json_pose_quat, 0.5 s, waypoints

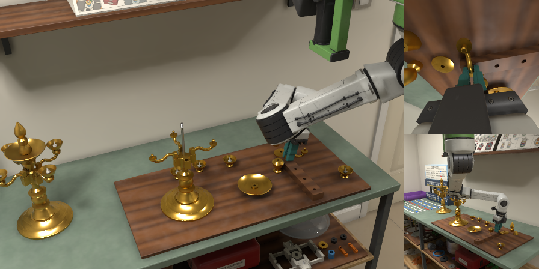R 708 98 54, 0 21 -98, -100 1 1, 13. Base. Camera -475 847 1035, 79 -28 -54, -36 -93 -4
{"arm": {"position": [0.708, 0.098, 0.054], "rotation": [0.073, -0.700, 0.706, 0.077], "gripper": 0.013}, "base": [0.000, 0.000, 0.000]}

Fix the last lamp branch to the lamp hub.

{"arm": {"position": [0.687, 0.108, 0.100], "rotation": [0.068, -0.750, 0.653, 0.079], "gripper": 0.000}}
